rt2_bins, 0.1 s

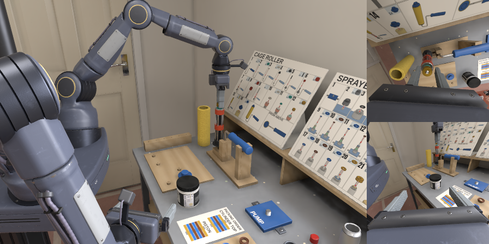R 348 -216 954, 25 93 -26, 97 -26 0, 110. L 586 276 1039, 0 0 -100, 2 -100 0, 36. Base. Camera 441 -776 1424, 0 92 -40, 100 -1 -3

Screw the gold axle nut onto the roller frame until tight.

0 128 128 128 128 128 128 0 128 128 128 128 128 128 218 128 128 128
